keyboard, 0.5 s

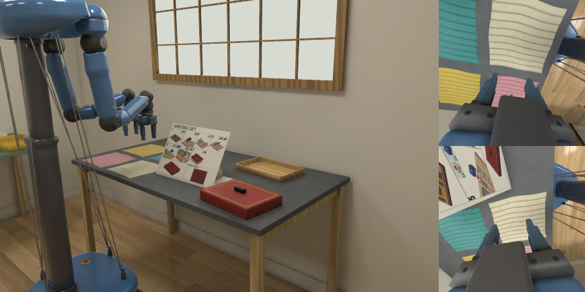R -403 454 2023, 0 100 0, -70 0 -71, 60. L -528 455 2145, 0 100 0, -70 0 -71, 60. Base. Camera 654, 0 25 97, 100 2 0

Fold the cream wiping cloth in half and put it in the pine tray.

B 9 17 -0.8
